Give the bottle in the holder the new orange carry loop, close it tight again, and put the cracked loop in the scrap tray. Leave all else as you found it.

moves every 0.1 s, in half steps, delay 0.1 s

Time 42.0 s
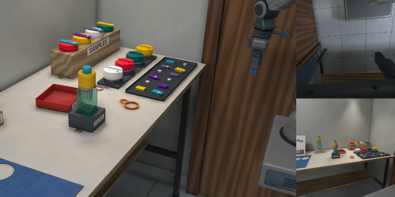C526 R611648626500600500464500407110e643542559

hold
B504500500
B516500500
B532500500
B547500500
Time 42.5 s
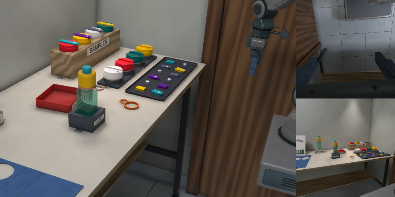C526 R608648627500600500464500407110e641542560

B557500500
B562500501
B562500501
B556500501
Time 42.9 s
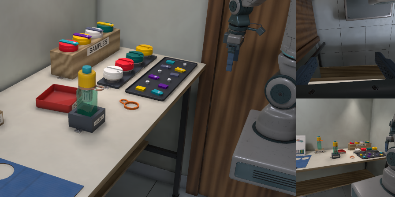C526 R587648636500600500464500407110e622542567

B546500500
B531500500
B515500500
hold
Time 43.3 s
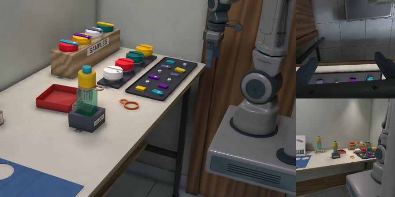C526 R570648642501600500464500407110e603542574

hold
hold
hold
hold
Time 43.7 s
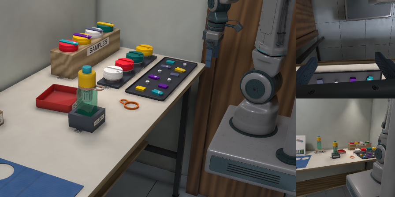C526 R571648642500600500464500407110e603542574

R479494487500512500466
R455488471500524500500
R426480453500540500500
R412478440500550500500
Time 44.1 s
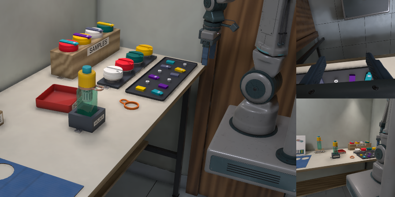C526 R565647638501600500454501411076e603542574

R400476436500560500500
R399476434498564501500
R400474436498568501500
R400476436498570501500
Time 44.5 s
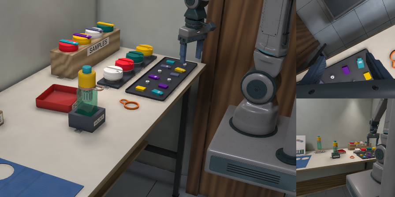C526 R545642626501600501423501437076e602542572

R399476434500574500500
R399476434500576500500
R399476434500576500500
R399476434498576501500
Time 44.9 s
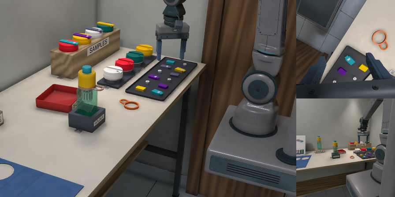C526 R525637613501600501402501482076e596542573

R397478435498576501500
R398478437499576503500
R399478434501576502500
R399478434500576500500
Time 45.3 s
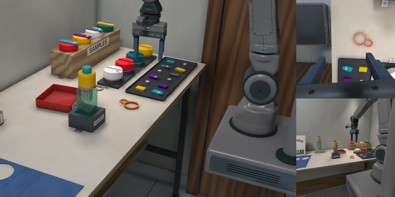C526 R505632600500600500406500533076e585544575

R399480434500574500500
R398482437498572501500
R399482434498568501500
R399482434500566500500
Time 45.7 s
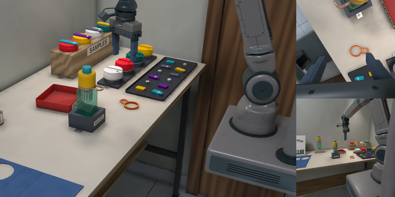C526 R484628587501600500434500575076e570547575

R398486437500562500500
R405490440501556502500
R423500452501544502500
R447508464500532500500
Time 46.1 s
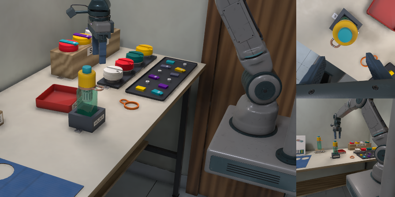C526 R464625575500600500469500595076e553555571

R471508482500518500500
hold
hold
hold
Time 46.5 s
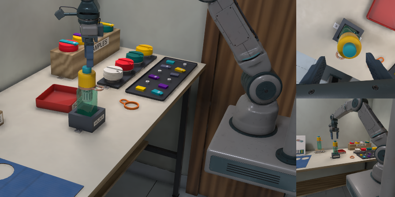C526 R459627571501600500480500598076e546559569

hold
R496514505
R492532510498502501500
R491554512500504500500
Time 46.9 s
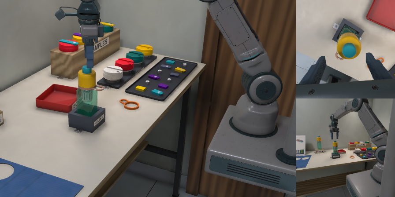C526 R459628572500600500480500598076e546559569

R494566510
R498566504
R498558501
R500546500
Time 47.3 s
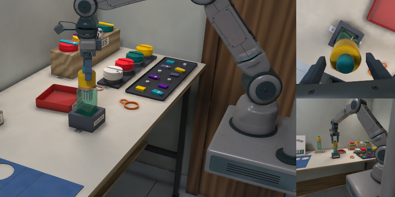C526 R457640573500600500481500598076e543561569

R501534502
R501518502
hold
hold
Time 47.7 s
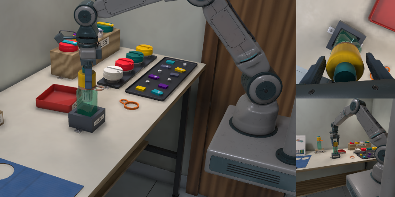C526 R457646574500600500481500598076e541563569

R500498500500500500460
R500498500500500500460
R500498500500500500460
R500500500498500501490
R500500500498498501490
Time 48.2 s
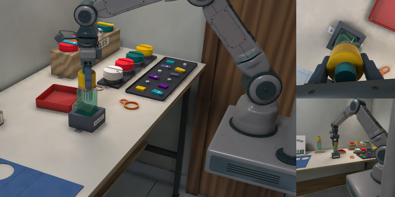C526 R457646573500600500481500598056e541563569

R500500500500488500490
R500500500498470501500
R500500500498444501500
R500500500498422501500
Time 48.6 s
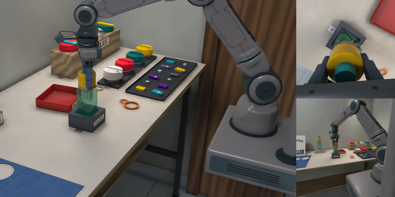C526 R457646574500600500469500595056e541563569

R500500500498402501500
R500500500498388501500
R501500497498382501500
R501500497498382501500
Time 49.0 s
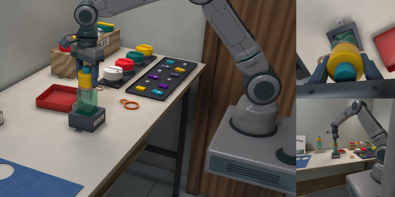C526 R457646574500600501416500554056e541563573

R501500497498380501500
R501500497498380501500e501502534
R502500496498380501500
R503500498497380499500
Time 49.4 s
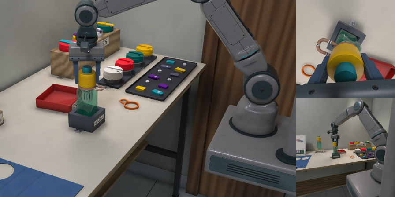C526 R457646574500600501403500476056e541563578

R503500498497380499500
R503500498497380499500
R505500497497382499500
R505498497497382499500
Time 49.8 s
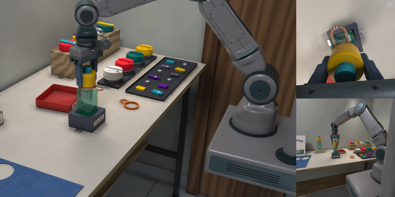C526 R457646574500600501452501412056e541564583

R505498497497380499500
R506498499497380499500e497512539
R506498499497380499500
R506498499497380499500
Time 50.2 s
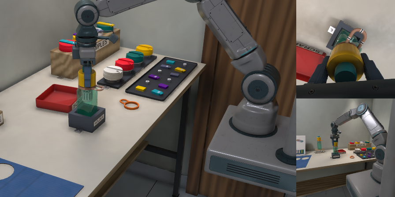C526 R456646573499600501521501402056e541566589

R504498500497380499500
R504498500497382499500
R504498500497382499500
R504498500499380498500
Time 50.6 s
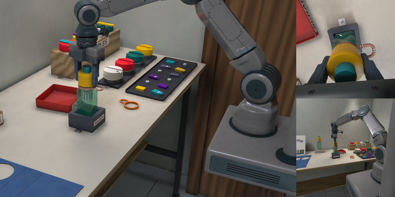C526 R457646573499600501591501458056e540568595

R503498501499380498500e491524536
R503498501497382499500
R503498501498382501500
R501498502500380500500
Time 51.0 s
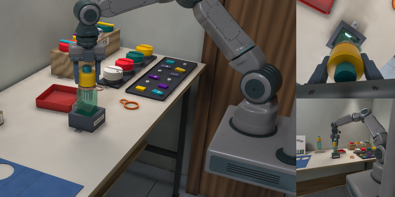C526 R457646573500600500593500537056e539572602

R501498502500380500500
R500498500498380501500e489530532
R500498500498382501500
R500498500498384501500
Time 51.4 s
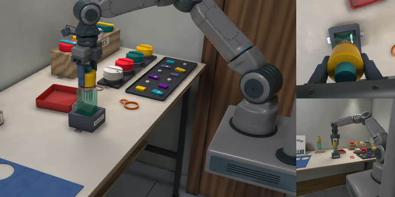C526 R457646573500600500536500593056e537577607

R497498499498398501500
R497498499498420501500
R499498498498454501500
hold
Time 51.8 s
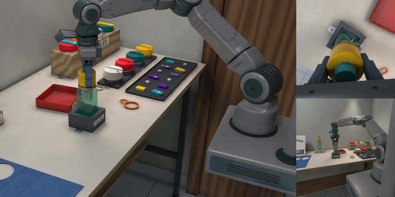C526 R457646574500600501473500596056e535581612

hold
hold
R499498498498500501520
hold
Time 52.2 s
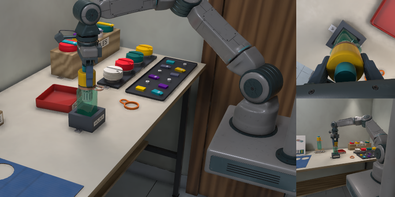C526 R457646574500600501470500595059e535582612

hold
hold
R500502500500518500500
R500502500500550500500e500494493
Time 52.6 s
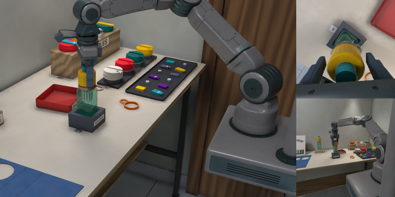C526 R457645573500600500470500595076e535582612

R500500500499582498500
R500500500499604498500
R500498500502616499500
R502500499502620499500
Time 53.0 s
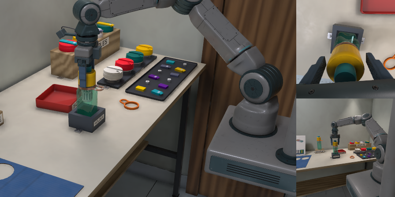C526 R457646573500600500527500596076e536579610

R500500500502622499500e507476473
R500500500499622498500
R500500500499622498500
R500498500500620500500
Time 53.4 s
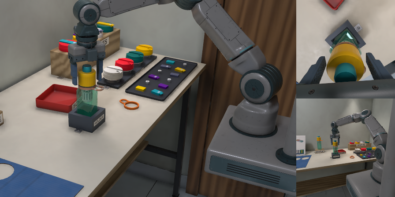C526 R457646573500600500590500544076e538574604

R500500500502620499500
R500500500502620499500
R500500500499622498500e504486472
R500498500500622500500
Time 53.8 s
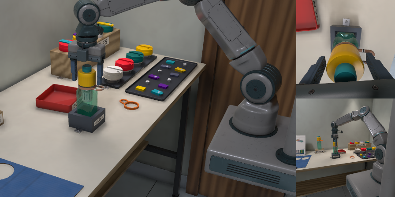C526 R457646573500600500593500464076e539569597

R499498503500620500500
R500500500501620497500
R500500500499620498500
R500500500500620500500e502490476
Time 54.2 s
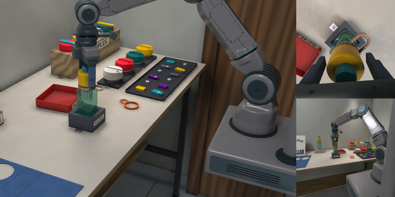C526 R457645574500600500535500406076e541567591

R502500499500620500500
R500500500501622497500
R500500500501622497500
R500500500500620500500
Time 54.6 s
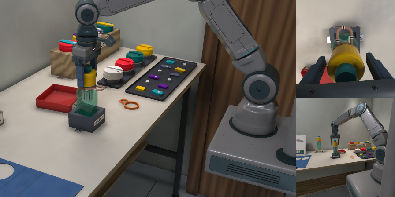C526 R457645573500600500455500411076e541565586

R501500502500620500500
R500500500500620500500
R500500500501622497500
R500500500502622499500e500496479
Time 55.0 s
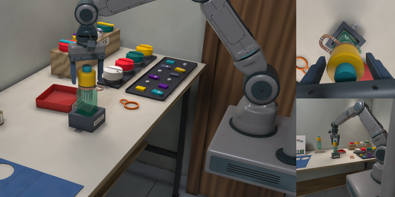C526 R457645573500600500404500473076e541563580

R501498502500620500500
R500500500500620500500
R500500500500620500500
R499500498500620500500
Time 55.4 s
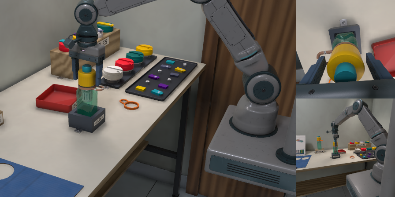C526 R457645573500600500415500553076e542562575

R501500502500612500500
R500498500500598500500
R500500500500570500500
R500500500500536500500
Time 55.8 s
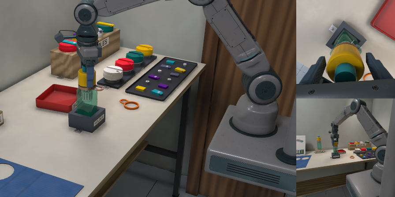C526 R457645573500600500473500596076e542562570

hold
hold
hold
R500500500500500500460
R500500500500500500460
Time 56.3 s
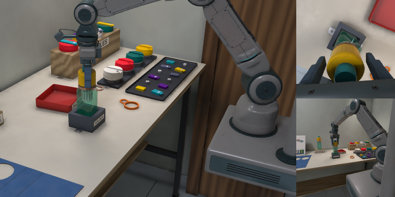C526 R457645573500600500482500598076e542562569

R500500500500500500460
R500500500500498500490
R500500500500484500490
R500500500500460500490
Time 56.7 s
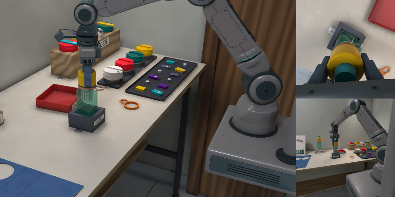C526 R457645573500600500482500598057e542562569

R500498500500430500500
R500498500500402500500
R500498500500388500500
R500498500500382500500e500502532
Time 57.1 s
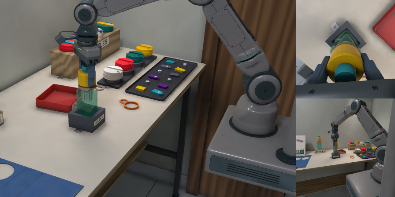C526 R457645573500600500442500581057e542562571

R500498500500382500500
R500498500498382501500
R500498500499382503500
R500498500499380503500
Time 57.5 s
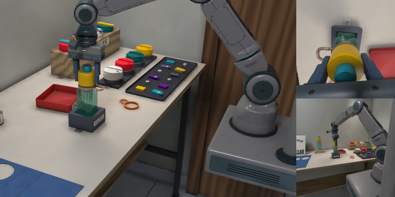C526 R457645573501600500401500514057e541563577

R500498500498380501500
R500498500498382501500
R500498500498382501500
R500498500497382502500
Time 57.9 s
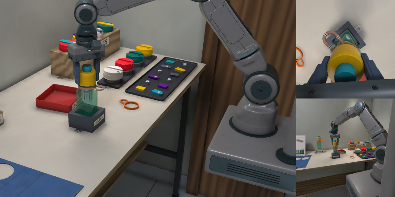C526 R457645574501600501422501438057e541564582

R500498500497382502500e501508534
R500498500497382502500
R500498500497382502500
R502498499497382502500
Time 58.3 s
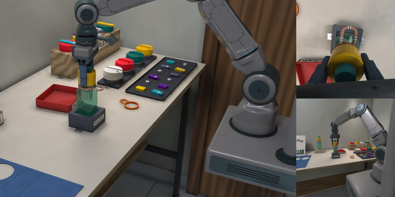C526 R457645574500600501492501400057e541565587

R502498499496380500500
R502498499496380500500e494514538
R502498499496382500500
R502498499497382499500
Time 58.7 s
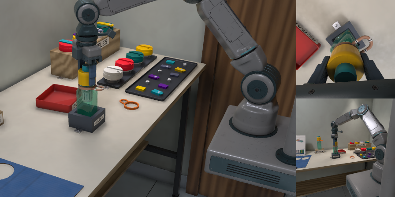C526 R457645574500600502567501426057e540567593

R502498499497382499500
R500498500497382499500
R500498500497382499500e492524537
R500498500497382499500
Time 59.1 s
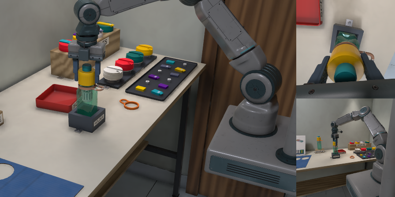C526 R457645574499600501600501498057e539570599

R500498500497382499500
R500498500499382498500
R500498500499380498500
R500498500499380498500e489532532
